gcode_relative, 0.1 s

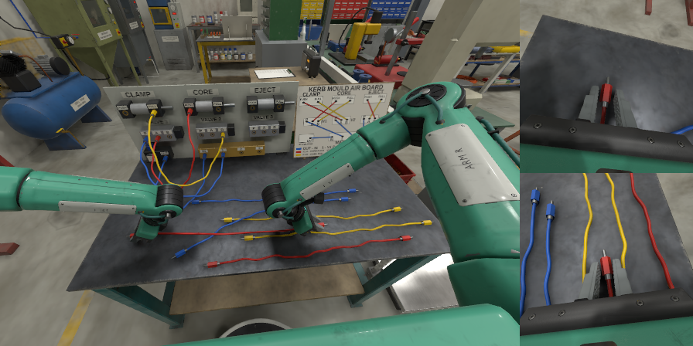R 439 -229 816, 1 -71 -71, -100 -1 0, 20. L 461 349 816, -1 70 -71, 100 3 1, 24. Base. Head -6 44. Camera 137 -7 1364, 71 -7 -70, -10 -100 0

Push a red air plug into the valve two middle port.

T1 G91 G1 X0.0 Y0.0 Z0.0 A0.0 B0.0 C0.0 S0.0
T2 G91 G1 X0.0 Y0.0 Z0.0 A0.0 B0.0 C0.0 S0.0
